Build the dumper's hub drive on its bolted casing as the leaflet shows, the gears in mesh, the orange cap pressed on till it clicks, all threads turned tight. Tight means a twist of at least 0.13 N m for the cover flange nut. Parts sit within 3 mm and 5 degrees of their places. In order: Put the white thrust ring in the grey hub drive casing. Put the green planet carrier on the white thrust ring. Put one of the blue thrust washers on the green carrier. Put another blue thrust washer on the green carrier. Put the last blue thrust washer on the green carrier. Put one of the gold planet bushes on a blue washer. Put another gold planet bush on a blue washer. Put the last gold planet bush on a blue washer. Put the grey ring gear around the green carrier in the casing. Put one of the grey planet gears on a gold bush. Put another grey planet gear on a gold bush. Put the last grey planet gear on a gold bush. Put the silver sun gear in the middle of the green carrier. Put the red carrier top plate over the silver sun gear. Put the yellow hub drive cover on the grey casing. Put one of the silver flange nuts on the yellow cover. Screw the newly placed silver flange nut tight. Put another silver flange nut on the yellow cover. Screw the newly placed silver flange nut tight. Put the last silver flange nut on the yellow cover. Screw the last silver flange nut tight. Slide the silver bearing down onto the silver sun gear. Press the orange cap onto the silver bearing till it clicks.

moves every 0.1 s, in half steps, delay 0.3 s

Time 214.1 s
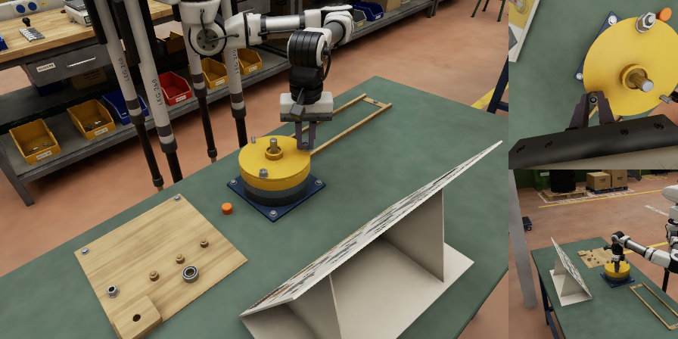C539 R524620418499600500400499508016e554577501

hold
hold
R500500500500500500510
R500500500500500500508
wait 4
R500500500500498500500
R499502497499462502500
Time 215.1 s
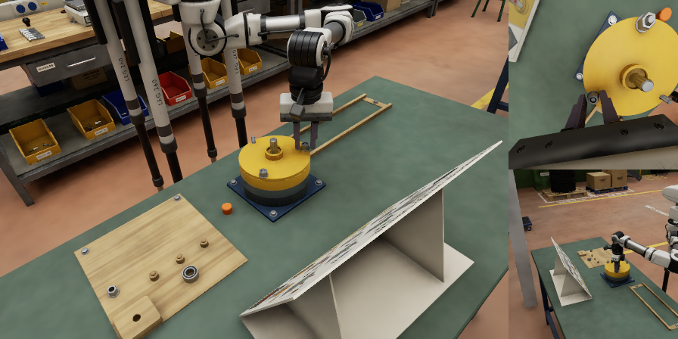C539 R524620418499600500400499508024e554577501

R499502497499416502500
R500502500500386500500
R500500500501380498500
R500500500500380500500
R500500500502380501500
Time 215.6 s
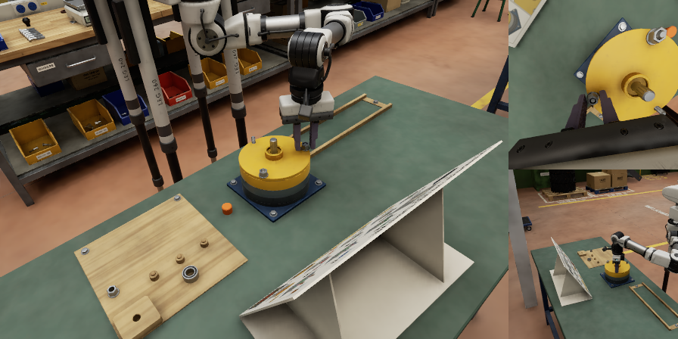C539 R524620418498600500402498480024e554576502

R500500500502378501500
R500498500500378500500
R500498500500380500500
R500500500500380500500
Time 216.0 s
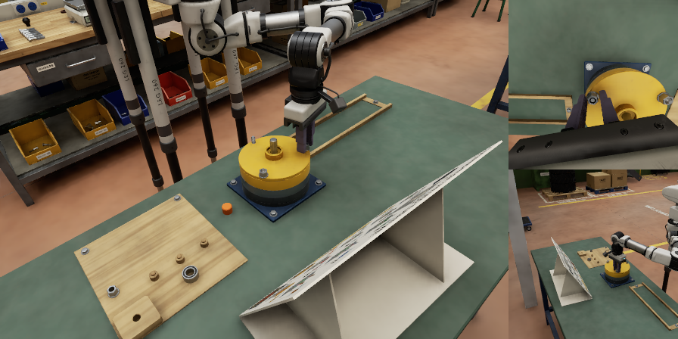C539 R524621418499600500452499412024e554573502

R500500500500378500500
R500500500500378500500
R500500500500380500500
R502500501502380501500
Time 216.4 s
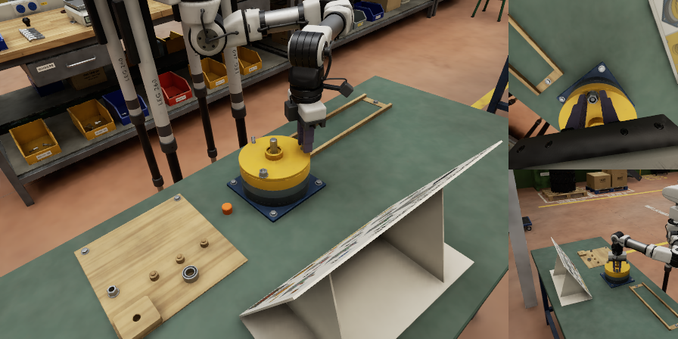C539 R524620418499600500536500407024e554569503

R500500500502380501500e497482501
R500500500500378500500
R500500500501378498500
R500500500501380498500
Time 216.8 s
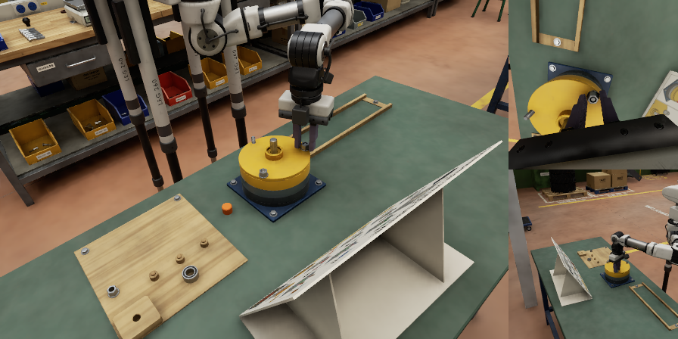C539 R524620418498600500595501468024e553564503

R500500500500380500500
R500500500500380500500
R502498501500378500500
R500498500500378500500
